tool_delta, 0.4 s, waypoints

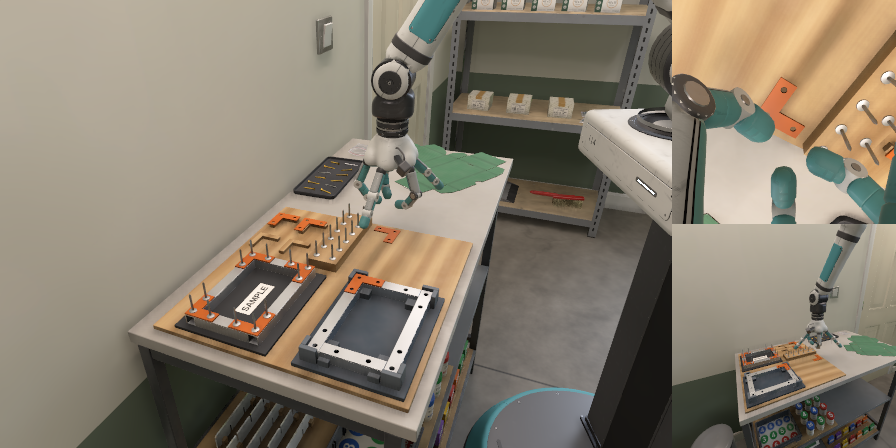R 96 466 891, 0 100 0, -68 0 73, 31, tips 0 -24 133, 113 -36 130, 14 19 133, -14 19 132, -113 -36 129. Base. Camera 560, -1 50 87, 100 3 0

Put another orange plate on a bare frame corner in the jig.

R501500505500500462501t500500500i501500499m500500500r500499500l501500500 B500500500
